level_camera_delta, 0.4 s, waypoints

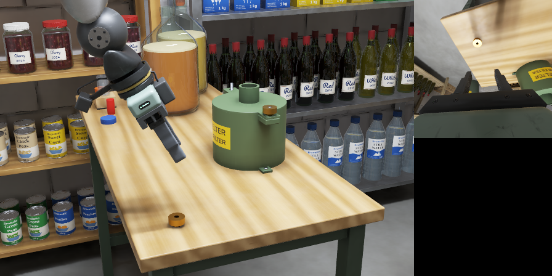R -62 321 809, 45 89 8, -18 1 98, 52. Camera 462, -1 35 94, 100 2 0

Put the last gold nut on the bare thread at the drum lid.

R480549474502455496500
